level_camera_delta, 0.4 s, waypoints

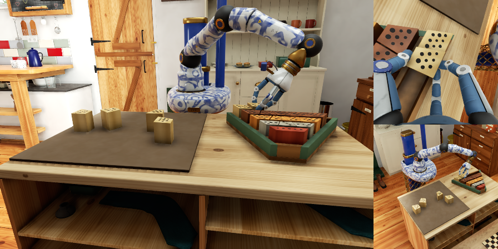R 257 201 845, -58 81 10, 24 6 97, 41, tips 0 -59 146, 10 8 147, -11 8 147. Base. Camera 285, -1 30 95, 100 2 0

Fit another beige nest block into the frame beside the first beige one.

R499509500500500500484t500512500i500487498m504486498 B500500500
